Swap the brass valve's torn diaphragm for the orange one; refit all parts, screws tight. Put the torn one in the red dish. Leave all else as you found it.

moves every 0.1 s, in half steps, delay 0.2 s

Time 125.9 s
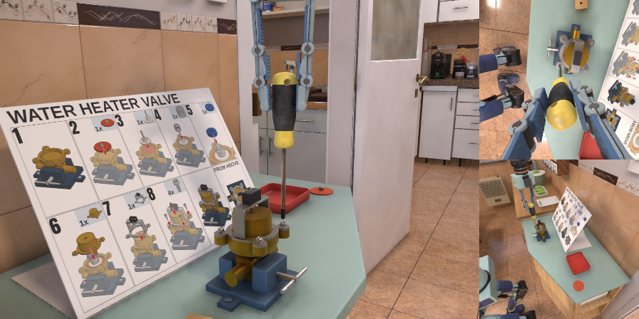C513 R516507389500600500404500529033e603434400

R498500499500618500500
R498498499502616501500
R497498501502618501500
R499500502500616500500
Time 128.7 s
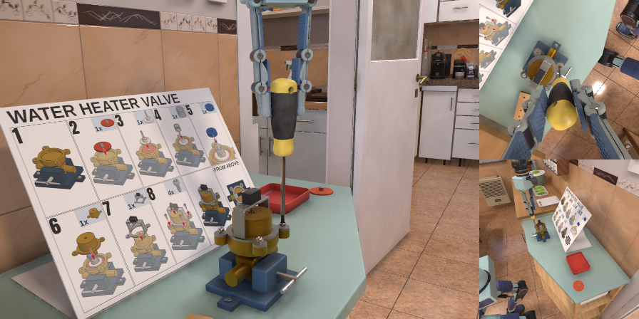C513 R515509389500600500594500533033e603434395

R501504498500386500500
R501504498500386500500
R501504498498382499500
R500504500498384499500
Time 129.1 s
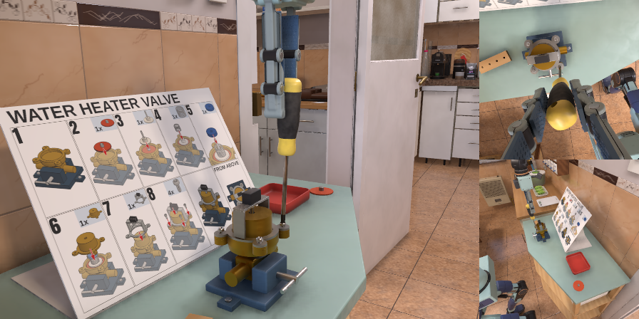C513 R515508389500600500535500594033e603434396

R503504499500384500500
R503504499500384500500
R502504501500386500500
R502504501500386500500
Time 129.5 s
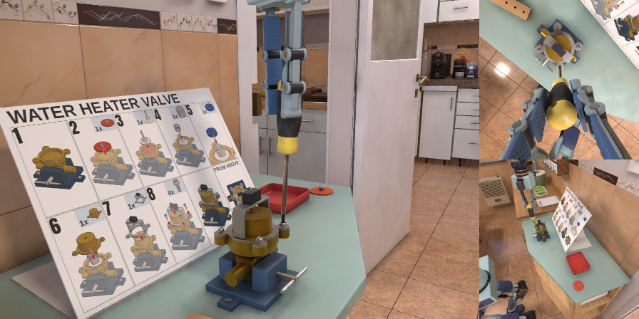C513 R516508389500600500451500587033e603434398

R502504501500384500500
R500504500500384500500e497502516
R499504502500384500500
R501504503498384499500
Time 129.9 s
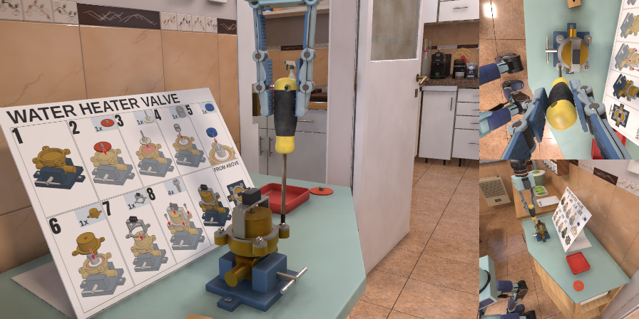C513 R516508389500600500402499519033e603434399

R499504502500384500500
R499502502500392500500
R499494502500432500500
R500486500500482500500
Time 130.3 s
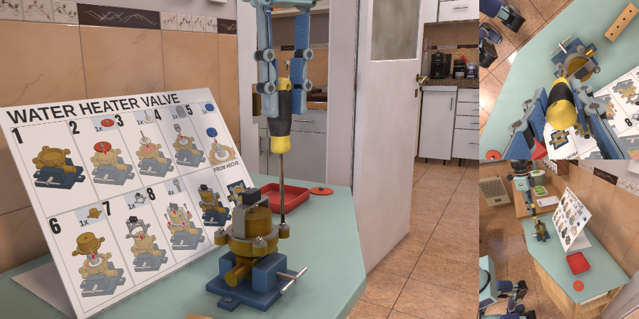C513 R516508389500600500421500439033e603434402

R501486498500544500500
R501494498500594500500
R500500500500614500500
R499500497500616500500
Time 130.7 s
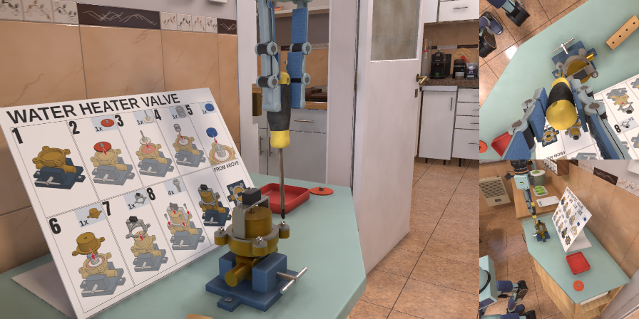C513 R516506389500600500417500444033e603434402

R499500497500616500500
R498500499500616500500
R498500499500616500500
R498498499500616500500
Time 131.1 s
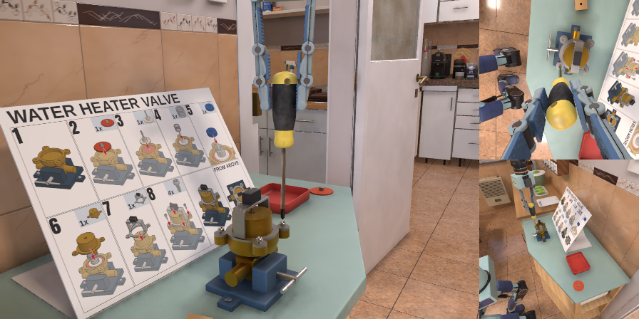C513 R516507389500600500404500529033e603434400

R498498499500618500500
R498500499500618500500
R497500501500618500500
R499500502500618500500
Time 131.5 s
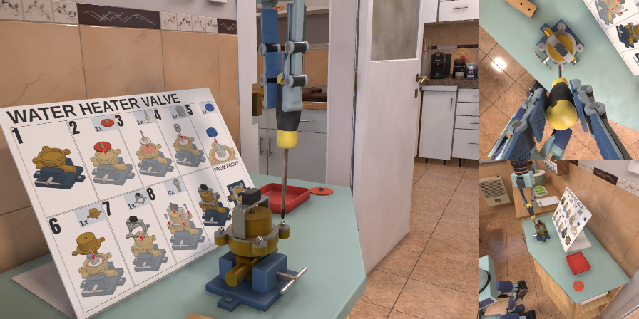C513 R516506389500600500463500593033e603434398

R499500502500618500500
R499500502500616500500
R499500502500616500500
R499500502500618500500
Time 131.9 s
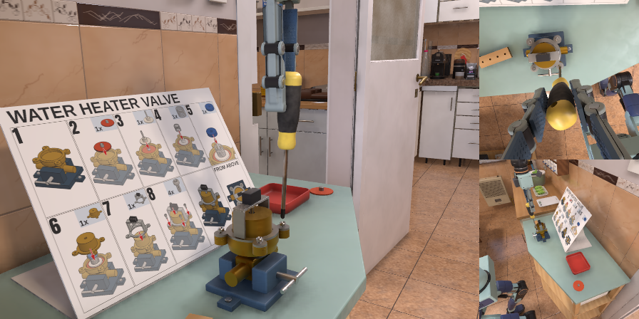C513 R515506389500600500549500587033e603434396

R499500502500616500500
R501500503500618500500
R502498501500616500500
R502498501500610500500
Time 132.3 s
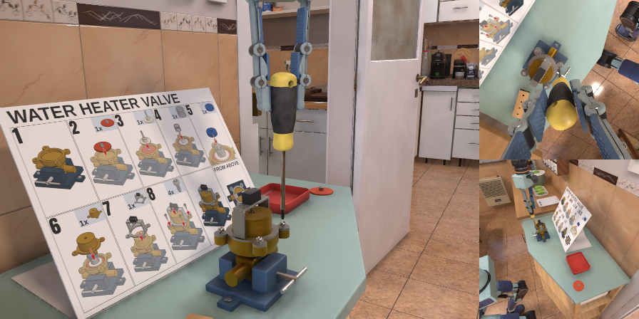C513 R515507390500600500599500516033e602434395

R500500500500568500500
hold
R500500500500504500500
hold
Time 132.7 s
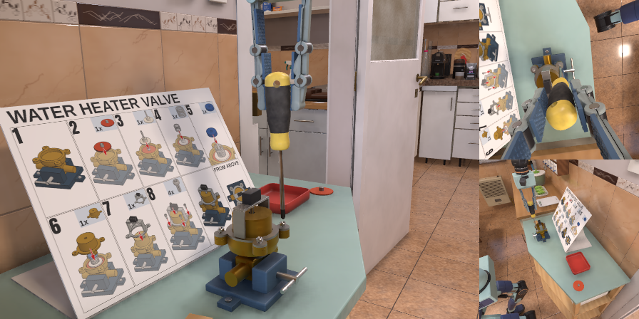C513 R515507390500600500589500454033e603434394

hold
R502502501502536501500
R501504503501568503500
R502510501499544502500
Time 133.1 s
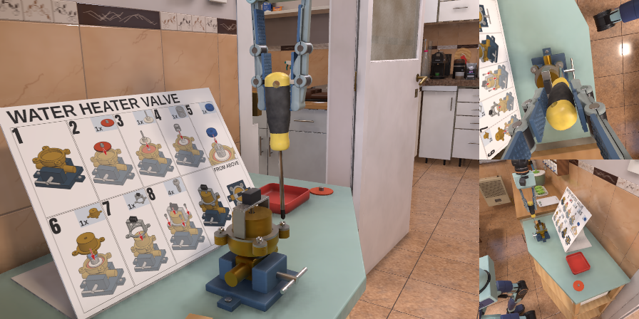C513 R515507390500600500587500450033e603434394

R500514500500498500500
R498508499500446500500
R497504501500406500500
R498504499500388500500
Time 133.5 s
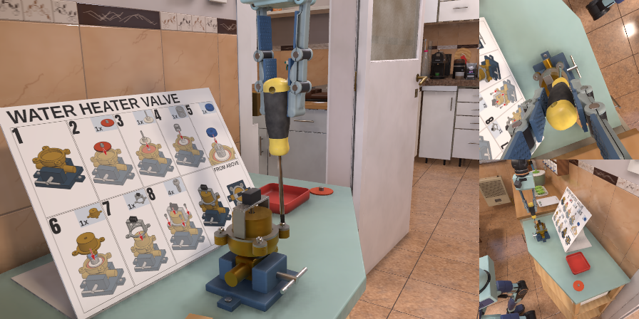C513 R516508390500600500576500436033e603434393

R498504499500386500500e496502514
R498504499500386500500
R498504499500384500500
R499504497500384500500
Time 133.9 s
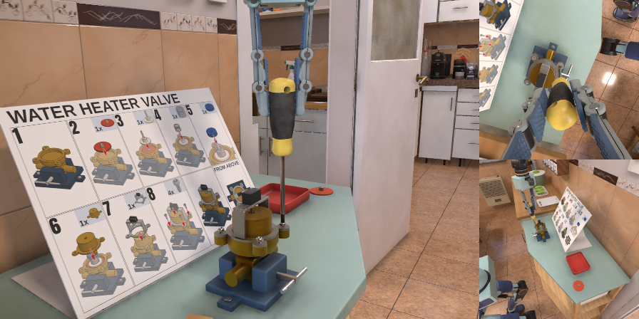C513 R515508390500600500599500512033e603434395

R499504497500386500500
R501504498500384500500
R501504498500384500500
R501504498500384500500
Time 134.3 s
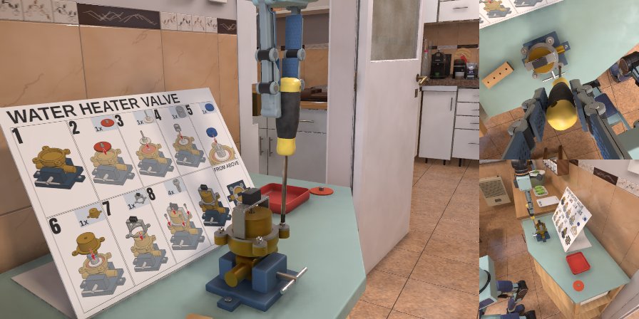C513 R515508389500600500555500584033e603434396

R500504500500384500500
R500504500500384500500
R500504500500386500500
R502504501500386500500
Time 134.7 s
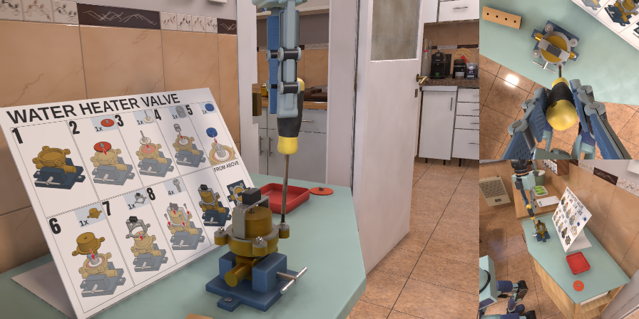C513 R516508389500600500471500596033e603434398

R502504501500384500500
R502504501502384501500
R502504501502386501500
R501504503500384500500
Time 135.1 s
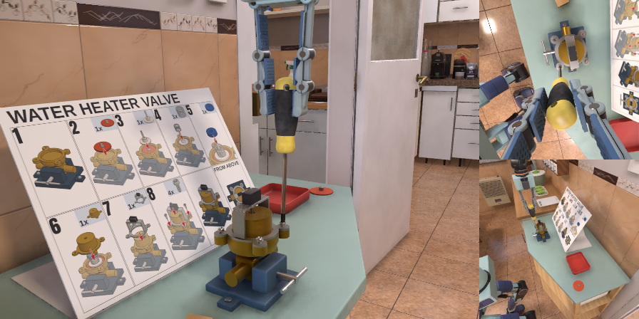C513 R516508389500600500408500540033e603434399

R498504504500384500500
R499504502500386500500e496502518
R499502502500390500500
R499494502500432500500
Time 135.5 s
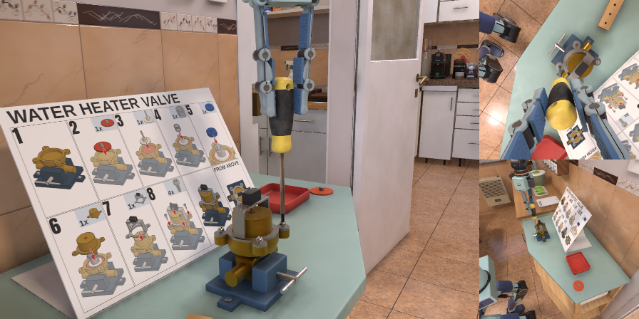C513 R516508389500600500410500456033e603434401

R500486500500486500500
R501488498500546500500
R501496498500594500500
R499500497500614500500
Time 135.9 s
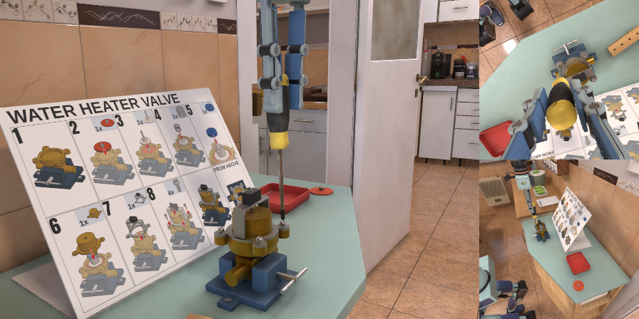C513 R516507390500600500430500429033e603435403

R499500497500618500500
R499498497500616500500
R498498499500616500500
R498500499500616500500
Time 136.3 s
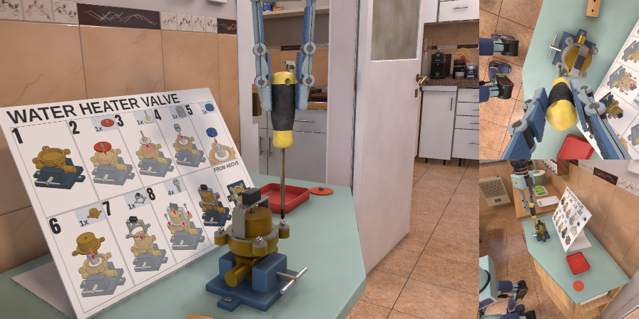C513 R516507389500600500400500507033e603434400

R498500499500618500500
R498500499500616500500
R497500501500616500500
R499500502500616500500
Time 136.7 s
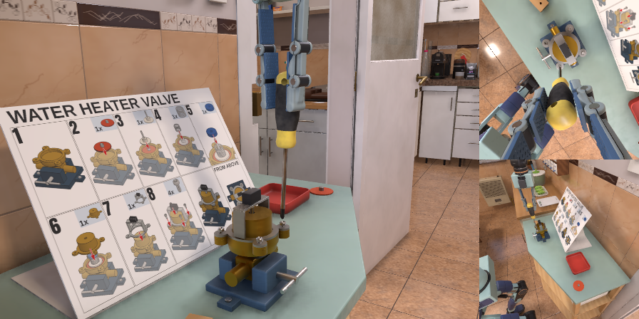C513 R516506389500600500443500582033e603434398

R499500502500616500500
R499498502500616500500
R499498502500618500500
R499500502500618500500
